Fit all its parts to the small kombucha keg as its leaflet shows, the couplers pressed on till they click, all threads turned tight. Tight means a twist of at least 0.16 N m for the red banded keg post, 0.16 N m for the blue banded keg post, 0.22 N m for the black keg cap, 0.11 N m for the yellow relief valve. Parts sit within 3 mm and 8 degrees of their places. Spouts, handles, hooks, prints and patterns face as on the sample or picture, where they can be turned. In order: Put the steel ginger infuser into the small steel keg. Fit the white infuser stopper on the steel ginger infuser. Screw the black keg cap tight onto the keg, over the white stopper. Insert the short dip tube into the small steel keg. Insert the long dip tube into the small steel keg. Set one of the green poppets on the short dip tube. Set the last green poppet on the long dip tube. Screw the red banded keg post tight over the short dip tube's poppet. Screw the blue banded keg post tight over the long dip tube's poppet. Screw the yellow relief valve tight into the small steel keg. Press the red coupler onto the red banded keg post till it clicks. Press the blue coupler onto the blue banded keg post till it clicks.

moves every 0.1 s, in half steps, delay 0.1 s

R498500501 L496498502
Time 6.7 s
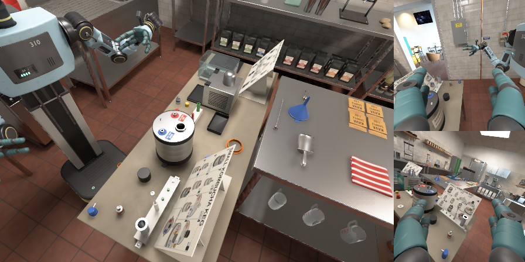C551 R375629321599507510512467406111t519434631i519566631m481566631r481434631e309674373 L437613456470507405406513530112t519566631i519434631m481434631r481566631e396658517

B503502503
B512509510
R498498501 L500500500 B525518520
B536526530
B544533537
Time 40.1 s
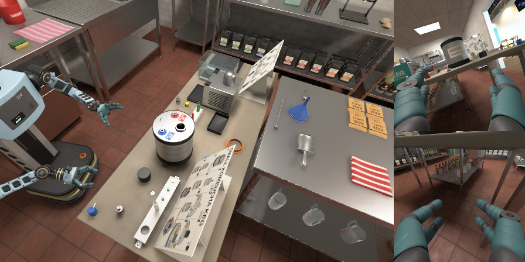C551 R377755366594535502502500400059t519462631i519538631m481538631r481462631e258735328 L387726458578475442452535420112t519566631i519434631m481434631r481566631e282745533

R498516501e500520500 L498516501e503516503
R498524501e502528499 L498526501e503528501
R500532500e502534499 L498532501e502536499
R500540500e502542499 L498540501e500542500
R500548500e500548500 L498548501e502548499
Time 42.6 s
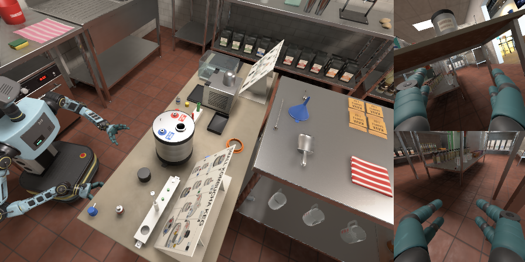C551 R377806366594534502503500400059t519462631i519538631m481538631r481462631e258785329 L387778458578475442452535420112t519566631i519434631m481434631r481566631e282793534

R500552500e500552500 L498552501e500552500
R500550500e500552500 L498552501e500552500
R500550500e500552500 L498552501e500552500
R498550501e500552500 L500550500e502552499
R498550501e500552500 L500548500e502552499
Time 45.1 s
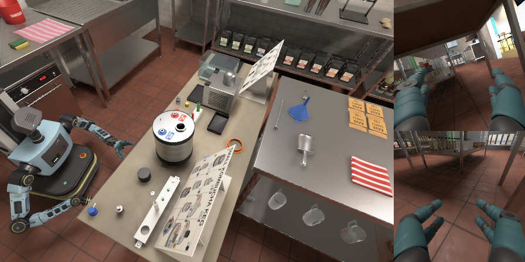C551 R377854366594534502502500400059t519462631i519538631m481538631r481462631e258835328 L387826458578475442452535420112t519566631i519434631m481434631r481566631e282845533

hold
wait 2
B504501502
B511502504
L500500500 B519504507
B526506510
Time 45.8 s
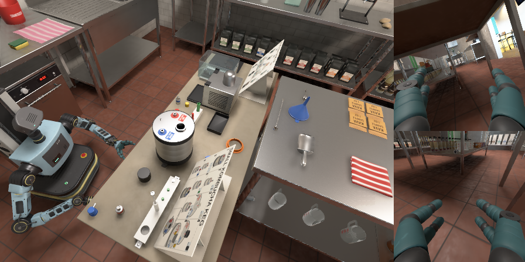C551 R380854367594534503503500400059t519462631i519538631m481538631r481462631e261835329 L390826459578475443452535420112t519566631i519434631m481434631r481566631e284845534

B533508513
B539509515
B545510517
B551511520
B556513522
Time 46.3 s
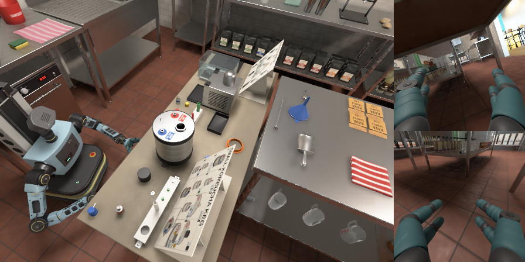C551 R403855375594534508508500400059t519462631i519538631m481538631r481462631e284835330 L408826467581475447456535417112t519566631i519434631m481434631r481566631e297845536

B560514524
B564515525
B568516526
B571517527
B573517529
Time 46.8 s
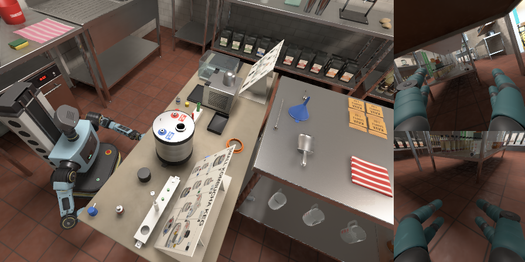C551 R442855391592535516517500401059t519462631i519538631m481538631r481462631e325835335 L438826482585475454464535414112t519566631i519434631m481434631r481566631e321845541

B574518529
B575518529
B575518529
B574517530
B573517529
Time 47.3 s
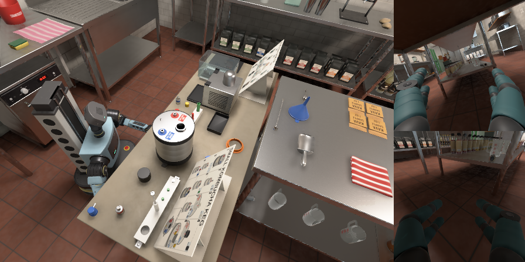C551 R485855414590535526527500404059t519462631i519538631m481538631r481462631e374835346 L472826504590475463473535410112t519566631i519434631m481434631r481566631e349845551

B571517527
B568516526
B564515525
B560514524
B556513522
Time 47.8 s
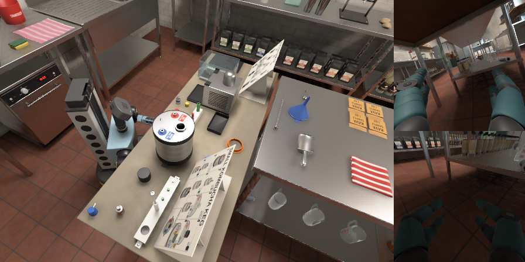C551 R522855438587535534536500407059t519462631i519538631m481538631r481462631e419835361 L501826527593475472482535408112t519566631i519434631m481434631r481566631e374845562

B550512520
B545510517
B538509515
B532507512
B525506510
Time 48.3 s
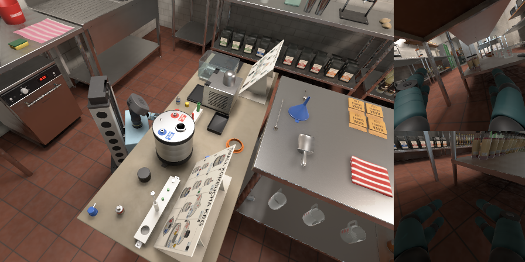C551 R546855457585535540542500409059t519462631i519538631m481538631r481462631e450835374 L519826544594475478488535407112t519566631i519434631m481434631r481566631e391845571

B518504507
B511502504
hold
hold
hold
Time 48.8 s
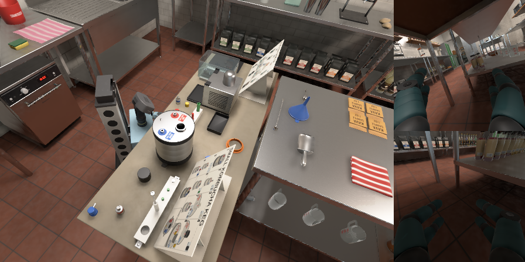C551 R552855462584535541544500410059t519462631i519538631m481538631r481462631e460835378 L524826549595475479489535407112t519566631i519434631m481434631r481566631e397845575

hold
R511490475499506503500t500501500i500499500m500499500r500501500
R521480446498514505500t500505500i500493500m500493500r500507500
R537468413498524510500t500501500i500498500m500498500r500502500
R543462394499530512500i500501500e511450462
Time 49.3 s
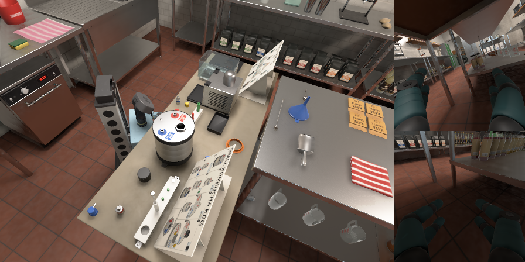C551 R554853457585536537540501408054t519465631i519535631m481535631r481465631e460834377 L524826549595475479489535407112t519566631i519434631m481434631r481566631e397845575

R548456381498534514500i500502500m500502500r500498500e515442460
R551454377498536514500i500502500e516440464
R552454374498536514500e516440468
R553454376498536514500e517446475
R552454374498536514500e518450481
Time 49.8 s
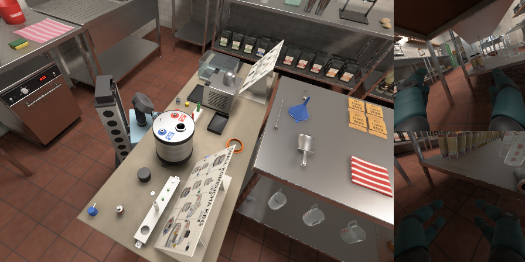C551 R565844431588546515516503401056t519464631i519536631m481536631r481464631e463822369 L524826549595475479489535407112t519566631i519434631m481434631r481566631e397845575

R555454375496536515500e519460489
R560460377496536515500e527476501
R567468383496536515500e536496516
R568482400496530511500e540510525
R568494418497522508500e540516530
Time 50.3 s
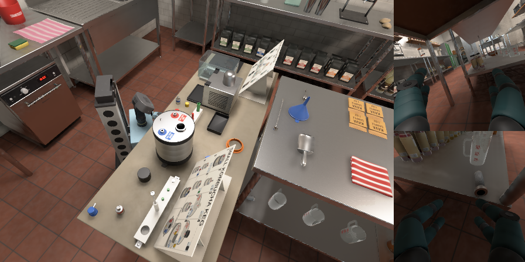C551 R579836402582556490488501401056t519464631i519536631m481536631r481464631e469814368 L524826549595475479489535407112t519566631i519434631m481434631r481566631e397845575

R568506438e539518532
R568514451e537518533
R565518463e536516534
R554520473
R537514485
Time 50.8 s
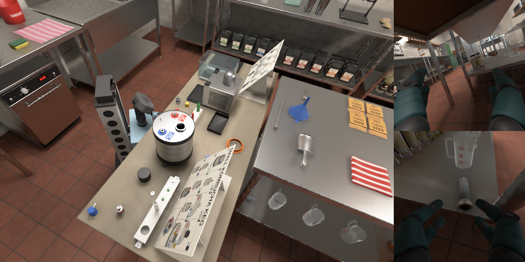C551 R592838391580558486483500402056t519464631i519536631m481536631r481464631e476817373 L524826549595475479489535407112t519566631i519434631m481434631r481566631e397845575

R522508494
hold
hold
hold
hold
hold
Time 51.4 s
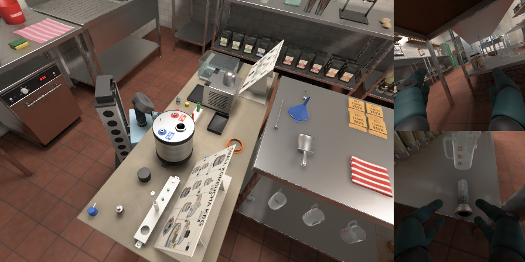C551 R596840390580558486483500401056t519464631i519536631m481536631r481464631e479818377 L524826549595475479489535407112t519566631i519434631m481434631r481566631e397845575

hold
R499498503
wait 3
R506508493
R511518486499502498500
R517526483
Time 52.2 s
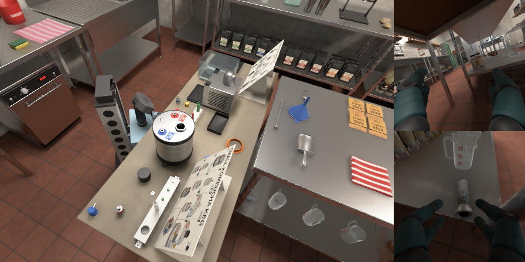C551 R597841389581558486483500402056t519464631i519536631m481536631r481464631e479819377 L524826549595475479489535407112t519566631i519434631m481434631r481566631e397845575

R517526485
R521524488502502499500
R522520490
R520514495
R516510497
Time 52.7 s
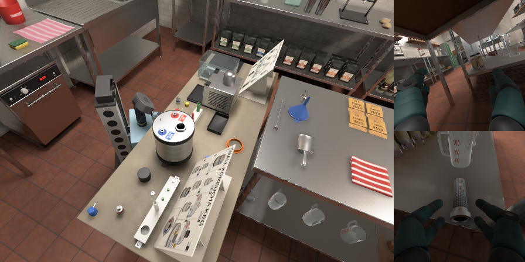C551 R601847386581557485481501402056t519464631i519536631m481536631r481464631e482820381 L524826549595475479489535407112t519566631i519434631m481434631r481566631e397845575

R511504499
hold
hold
hold
Rt500506500i500494500m500494500r500506500
Rt500504500
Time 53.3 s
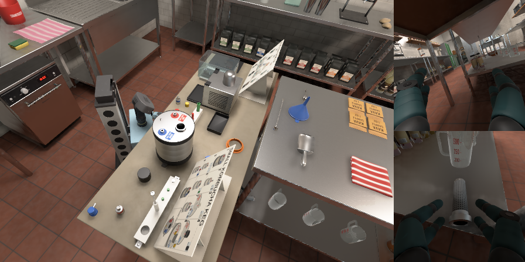C551 R603848386581557485481501402056t519464631i519536631m481536631r481464631e483821382 L524826549595475479489535407112t519566631i519434631m481434631r481566631e397845575

Rt500517497i500474494m500474494r500526495
Rt500505500i500495500m500495500r500505500
Rt500504501i500497501m500500501r500500501
Rt500507499i500489497m500482496r500517496
Rt500522491i500467484m500462483r500538483
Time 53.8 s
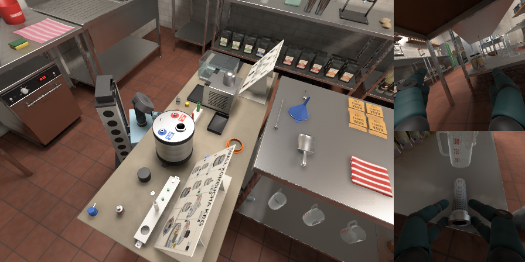C551 R603848386581557485481501402034t519474631i519524631m481529631r481472631e483821382 L524826549595475479489535407112t519566631i519434631m481434631r481566631e397845575

Rt500529486i500458474m500453473r500547473
Rt500493502i500512503m500498500r500502500
Ri500524509
Rt500485506i500525510
Ri500514504m500496500
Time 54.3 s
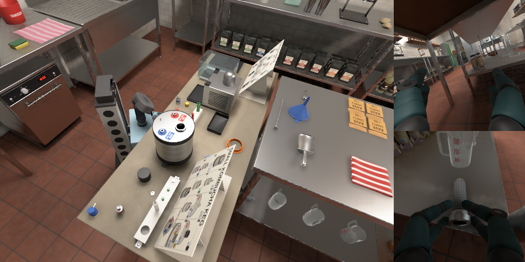C551 R603848386581557485481501402021t519479630i519516628m481528631r481472631e483821382 L524826549595475479489535407112t519566631i519434631m481434631r481566631e397845575

Rr500504500
Rm500495499r500505500
Rm500494499
Rr500506499
R499496498m500493499
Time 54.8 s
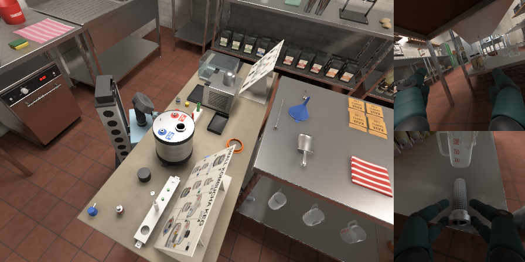C551 R603847386581557485481501402034t519475631i519525631m481528632r481472632e483821382 L524826549595475479489535407112t519566631i519434631m481434631r481566631e397845575

R499490498r500507499
R500486500
R500486500m500492498r500508498
hold
Rm500491498r500509498
hold
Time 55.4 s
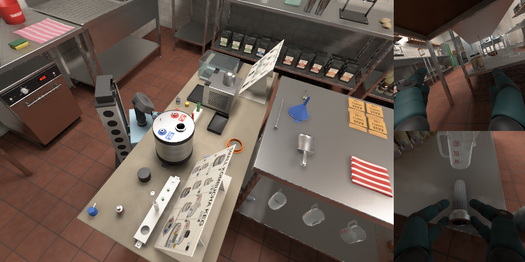C551 R603846386581557485481501402034t519475631i519525631m481527632r481473632e483820382 L524826549595475479489535407112t519566631i519434631m481434631r481566631e397845575

Rm500491498r500509498
R498496501t500501500m500494499r500506499
R498494501t500508498i500489497m500486496r500514496
R498488501t500518494i500474491m500472490r500528490
R500480500t500525488i500463481m500459479r500541479
R502472499t500494502i500507503m500496500r500504500
R504466500i500518507
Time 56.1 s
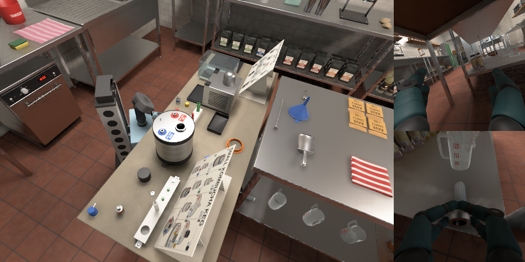C551 R603844386581557485481501402000t519492625i519503623m481526631r481474631e483820382 L524826549595475479489535407112t519566631i519434631m481434631r481566631e397845575

R504462500m500495500r500504500
R506458499i500511503r500506499
R508454498m500493499r500507499
R510452498m500492498r500508498
R513452499m500491498r500509498
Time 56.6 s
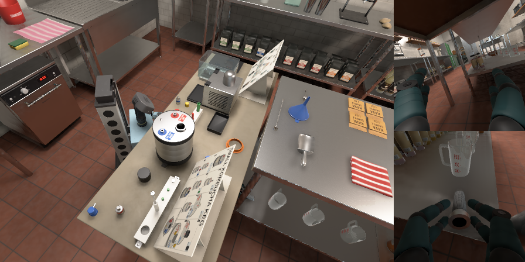C551 R604836386581557485481501402030t519477631i519523631m481527632r481472632e485818382 L524826549595475479489535407112t519566631i519434631m481434631r481566631e397845575

R514456498m500490498r500510498
R514460498r500510498
R516464497m500489497r500511497
R514468498r500512497
R514474498m500488497r500513497
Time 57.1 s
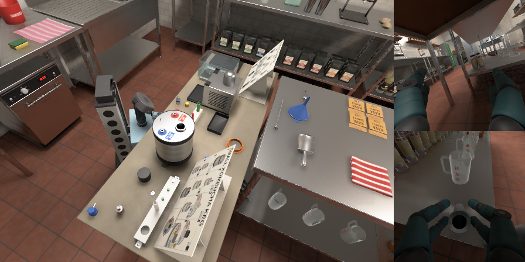C551 R608827385580558485481501402030t519477631i519523631m481527632r481473632e489814384 L524826549595475479489535407112t519566631i519434631m481434631r481566631e397845575

R514478498m500487497r500513497
R513482499r500514497
R510486498m500486496r500515496
R506488499m500485496
R504488498r500516496
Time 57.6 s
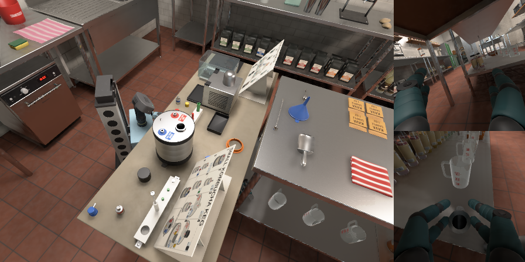C551 R611824385580557485481501402030t519477631i519523631m481527632r481473632e492812387 L524826549595475479489535407112t519566631i519434631m481434631r481566631e397845575

R500488500m500484496
R498486501m500484495r500517495e500492496
R498484501m500483495r500518495
R500480500m500482495
R500480500r500519495
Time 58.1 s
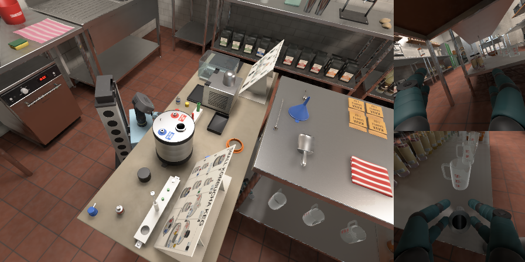C551 R611821385581557485481500402030t519477631i519523631m481527632r481473632e493810387 L524826549595475479489535407112t519566631i519434631m481434631r481566631e397845575

R498482501m500481494r500520494
R498486501
Rm500480494r500521494
Rr500521493
Rm500479493r500522493
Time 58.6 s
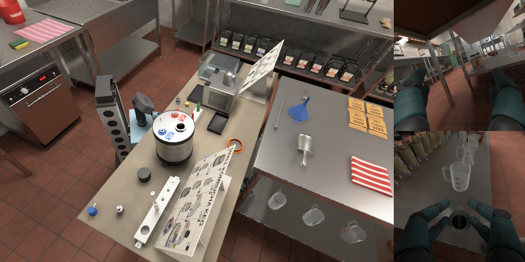C551 R611819385581557485481501402030t519477631i519523631m481526632r481473632e494809387 L524826549595475479489535407112t519566631i519434631m481434631r481566631e397845575

Rr500523493
Rm500478493
Rr500524492
R496496502m500477493
R478496504500500509500m500477492r500525492
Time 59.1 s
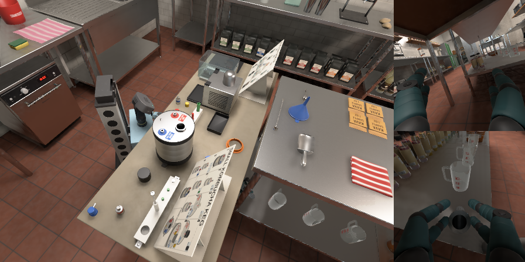C551 R611819385581557485481501402030t519477631i519523631m481526632r481473632e494809387 L524826549595475479489535407112t519566631i519434631m481434631r481566631e397845575

R460496508501500517500m500476492r500525491
R441498512503500525500r500526491
R433498513505500529500m500475492
R429498518506500532500m500475491r500527490
R429498522506500532500m500474491
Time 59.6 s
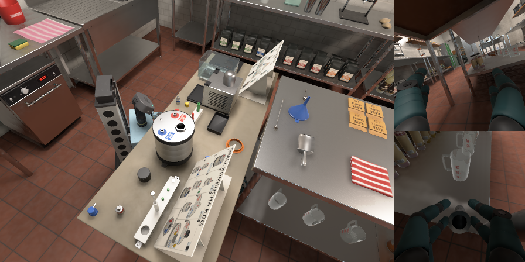C551 R601819387572568486482500402030t519477631i519523631m481526632r481474632e491809384 L524826549595475479489535407112t519566631i519434631m481434631r481566631e397845575

R430502530506496532500r500528490
R428506540505494529500m500473491
R426508554503486525500m500472490r500529489e483500482
R424512568499480518500
R425514581498474514500r500530489
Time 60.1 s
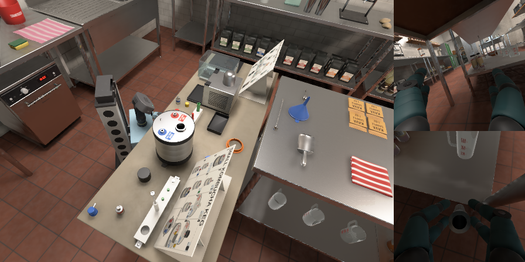C551 R586820395557582492486499401030t519477631i519523631m481526632r481474632e489809381 L524826549595475479489535407112t519566631i519434631m481434631r481566631e397845575

R430518587499472512500m500471489r500530488
R432518591500472513500r500531488
R435518592501474513500m500470489
R435518594499474512500m500470488
R435518594499474512500m500469488r500532487
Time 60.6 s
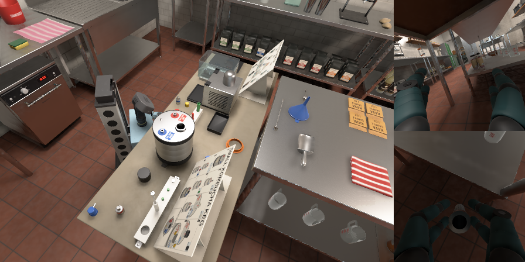C551 R571824414551586501506497400030t519477631i519523631m481526632r481474632e485811378 L524826549595475479489535407112t519566631i519434631m481434631r481566631e397845575

R435518594499472512500
R435518594501472511500m500468488r500533487e507512515
R435518594501472511500m500468487r500533486
R435518594499474512500m500467487r500534486
R435518594499474512500
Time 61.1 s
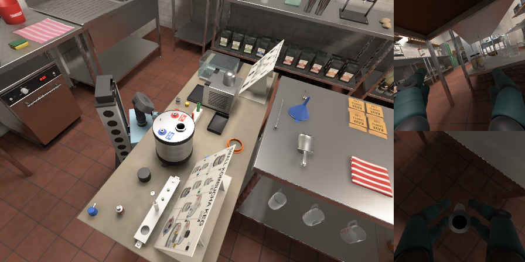C551 R557828434544589509526497403030t519477631i519523631m481526632r481474632e486814381 L524826549595475479489535407112t519566631i519434631m481434631r481566631e397845575

R437518593498474510500m500466486r500534485
R437518593500474509500r500535485
R440516589500474509500
R450514574500478509500m500465485r500536484e519504527
R463510554499484507500e517490512
